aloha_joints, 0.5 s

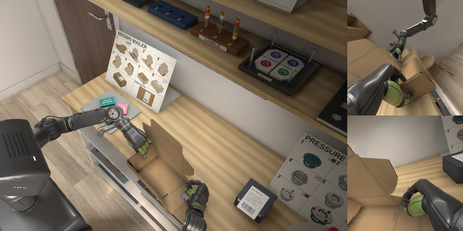R joints 4 31 -10 111 53 -45 45, 496 -153 842, 20 81 -56, 98 -21 3, 0, tips 14 41 124, 19 52 125, 8 53 125, -10 43 56, -22 42 51. L joints 41 40 -45 96 100 -64 -60, 453 85 849, 6 -34 -94, 1 94 -34, 17, tips 15 -22 124, 17 -64 125, 7 -44 65, -10 -42 58, -22 -41 53. Torso joints 378. Base. Camera 73 -474 1876, 47 46 -75, 70 -72 0
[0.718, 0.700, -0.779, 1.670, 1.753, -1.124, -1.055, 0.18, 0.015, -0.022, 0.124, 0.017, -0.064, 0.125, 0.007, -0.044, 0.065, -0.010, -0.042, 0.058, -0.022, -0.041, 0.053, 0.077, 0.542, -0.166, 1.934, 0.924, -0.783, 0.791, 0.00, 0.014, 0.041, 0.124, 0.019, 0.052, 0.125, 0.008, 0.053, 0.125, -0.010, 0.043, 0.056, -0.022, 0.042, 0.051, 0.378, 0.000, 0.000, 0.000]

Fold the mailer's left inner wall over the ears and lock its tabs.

[0.776, 0.690, -0.831, 1.688, 1.670, -1.159, -0.981, 0.00, 0.015, -0.042, 0.120, 0.017, -0.053, 0.121, 0.007, -0.044, 0.066, -0.010, -0.042, 0.058, -0.022, -0.041, 0.052, 0.077, 0.539, -0.170, 1.934, 0.923, -0.783, 0.791, 0.00, 0.017, 0.069, 0.110, 0.020, 0.036, 0.118, 0.005, 0.040, 0.119, -0.010, 0.044, 0.055, -0.021, 0.041, 0.051, 0.378, 0.000, 0.000, 0.000]
